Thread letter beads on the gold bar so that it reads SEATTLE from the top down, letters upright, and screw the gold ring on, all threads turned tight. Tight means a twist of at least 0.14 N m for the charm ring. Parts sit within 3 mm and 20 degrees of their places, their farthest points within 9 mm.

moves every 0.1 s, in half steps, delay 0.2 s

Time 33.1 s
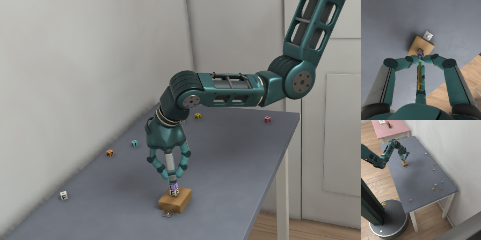C526 R479643460500600500591500459016t500483652i514508652m486508652e556593478

hold
Rt500502499i497498499m503498499
Rt500500499i499500500m501500500
Rt500499500i501500500m499500500
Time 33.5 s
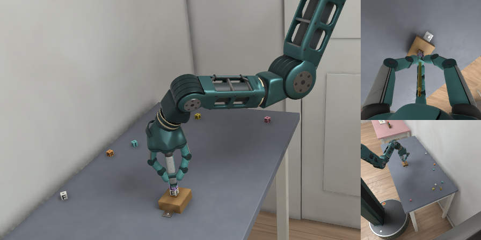C526 R479643460500600500591500459016t500483652i514508653m486508653e556593478

Rt500498500i501501500m498501500
Rt500498500i502501499
Rt500497500i503502500m497502500
Rt500494500i506504500m494504500
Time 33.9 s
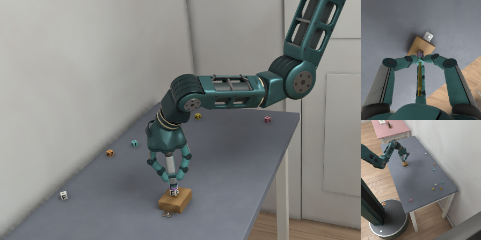C526 R479643460500600500591500459020t500481652i516509653m485509653e556593478

hold
hold
hold
R500488500
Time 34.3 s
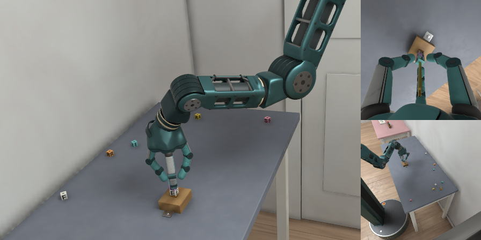C526 R479643460500600500591500459032t500475652i521512653m479512653e556593478

R500470500
R500442500
R500414500
R500398504
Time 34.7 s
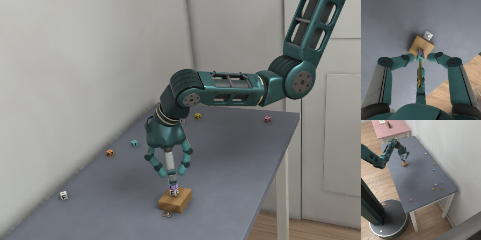C526 R479634460500600500591500459033t500475652i522513653m479512653e555592477

R499398513
R495416539501504498500
R488442575501508498500
R485466604500512500500
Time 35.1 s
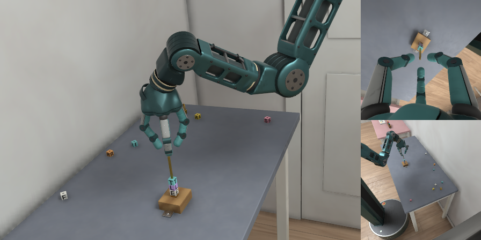C526 R478616464500600500591500458033t500475652i522513653m479512653e549589477

R484484623500516500500
R485496630500518500500
R483500631500518500500
R483502631502518501500
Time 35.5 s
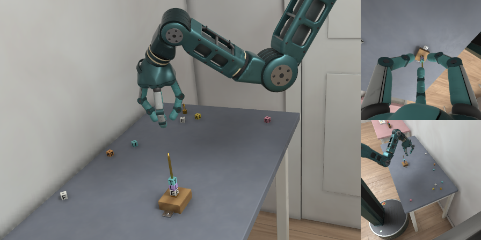C526 R475612492500600499585500447033t500475652i522513653m479512653e546589486

R483502631502520501500
R483504629500520500500
R483502629500518500500
R483502629502518501500
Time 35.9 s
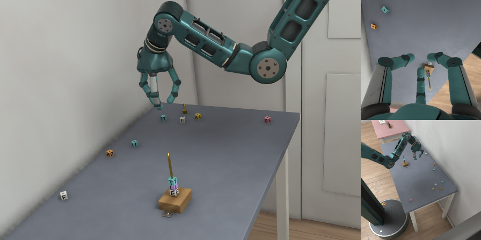C526 R472612520500600499576499436033t500475652i522513653m479512653e543587498

R483500631502518501500
R483500631502518501500
R483500629502518501500
R483502629502518501500
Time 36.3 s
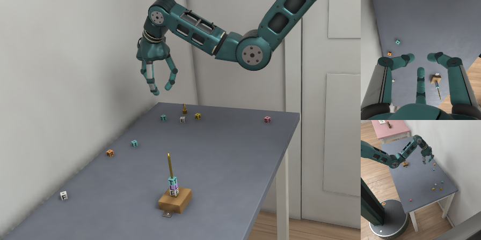C526 R469612545500600499568499427033t500475652i522513653m479512653e538581511

R483502631502518501500
R484504623501516503500
R485508611501512503500
R487514585
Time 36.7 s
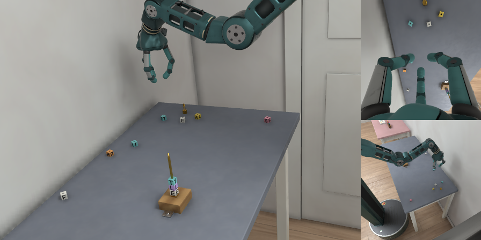C526 R466613572500600499559499419033t500475652i522513653m479512653e532569526

R491518553
R495516524
R497508507
hold
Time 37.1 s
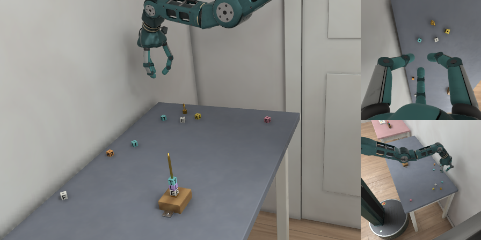C526 R465617586500600499556499417033t500475652i522513653m479512653e529559534

hold
hold
R501508498e499508497
R501520498e499520497
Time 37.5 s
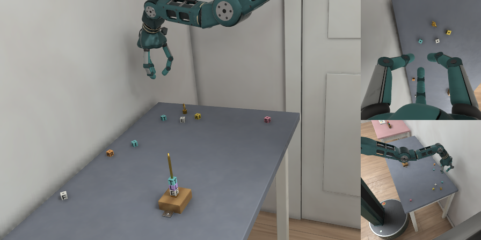C526 R465617586500600500556500417033t500475652i522513653m479512653e529559534

R500532500e498532499
R498544499e498540499
R498554499e498542499
R500550500e500542500
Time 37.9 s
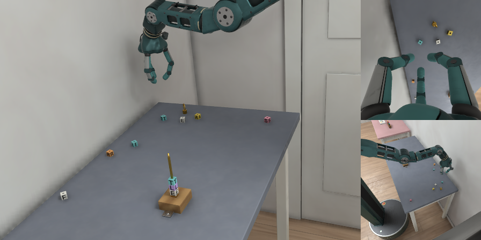C526 R465623586500600500556500417033t500475652i522513653m479512653e529565534

R499540502e500540500
R500538500e500542500
R500540500e500542500
R500540500e500542500
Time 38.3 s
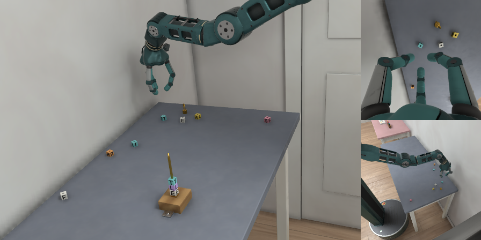C526 R465633586500600500556500417033t500475652i522513653m479512653e529574534

R500542500e500542500
R500540500e500542500
R500540500e500542500
R500542500e500542500
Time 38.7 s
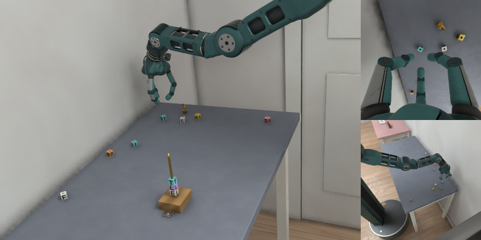C526 R465642586500600500556500417033t500475652i522513653m479512653e529583534

R500540500e500542500
R500534500e500542500
R500520500e500534500
R500508500
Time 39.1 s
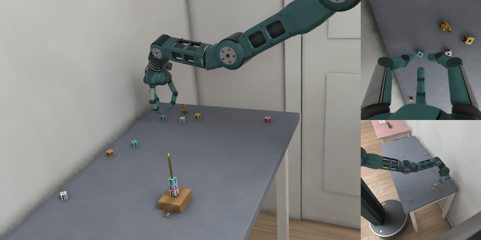C526 R465651586500600500556500417033t500475652i522513653m479512653e529592534

hold
hold
hold
R502514501i499499500m501499500
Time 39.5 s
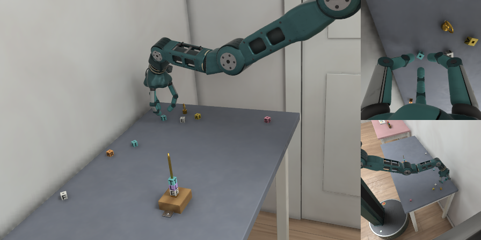C526 R465652586500600500556500417033t500475652i522513653m479512653e529594534

R502526501t500504501i495497500m505497500
R502530501
R499526502t500504501i495497500m505497500
R499520502t500506500i495497500m505497500
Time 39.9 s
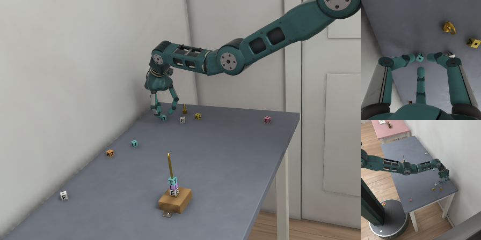C526 R465656586500600500557500418026t500478653i519511653m482511653e529594534

R500514500t500506500i495497500m505497500
R500508500t500506500i495497500m505497500
Rt500502499i498499499m502499499
R501504498t500504498i494497497m506497497
